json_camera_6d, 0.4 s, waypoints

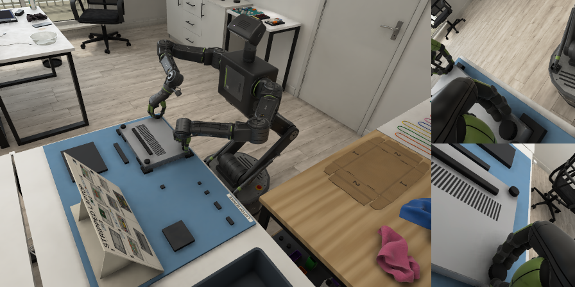R -306 -149 1558, -7 77 64, -91 21 -36, 17, tips 14 31 124, 24 62 125, 6 64 125, -10 43 56, -22 42 51. L -143 16 1378, -7 76 64, 16 65 -75, 35, tips 17 -22 124, 24 -72 125, 6 -72 125, -9 -40 58, -22 -40 52. Base. Camera 954, 7 -77 -64
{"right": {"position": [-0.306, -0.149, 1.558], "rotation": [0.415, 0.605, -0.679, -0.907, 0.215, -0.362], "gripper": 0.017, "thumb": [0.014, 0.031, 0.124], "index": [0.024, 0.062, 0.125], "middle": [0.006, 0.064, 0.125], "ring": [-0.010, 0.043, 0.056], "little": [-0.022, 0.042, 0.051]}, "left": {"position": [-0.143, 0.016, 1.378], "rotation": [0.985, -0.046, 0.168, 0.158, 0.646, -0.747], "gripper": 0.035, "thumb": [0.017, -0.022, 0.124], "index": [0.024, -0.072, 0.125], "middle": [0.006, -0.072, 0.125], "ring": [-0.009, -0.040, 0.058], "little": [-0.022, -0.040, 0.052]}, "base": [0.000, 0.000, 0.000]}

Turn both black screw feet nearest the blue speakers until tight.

{"right": {"position": [-0.307, -0.149, 1.559], "rotation": [0.411, 0.607, -0.680, -0.908, 0.213, -0.360], "gripper": 0.001, "thumb": [0.022, 0.053, 0.116], "index": [0.022, 0.052, 0.121], "middle": [0.006, 0.051, 0.121], "ring": [-0.010, 0.043, 0.056], "little": [-0.021, 0.041, 0.051]}, "left": {"position": [-0.145, 0.016, 1.379], "rotation": [0.984, -0.047, 0.170, 0.160, 0.645, -0.747], "gripper": 0.036, "thumb": [0.016, -0.021, 0.124], "index": [0.023, -0.072, 0.125], "middle": [0.006, -0.072, 0.125], "ring": [-0.010, -0.040, 0.064], "little": [-0.021, -0.040, 0.057]}, "base": [0.000, 0.000, 0.000]}
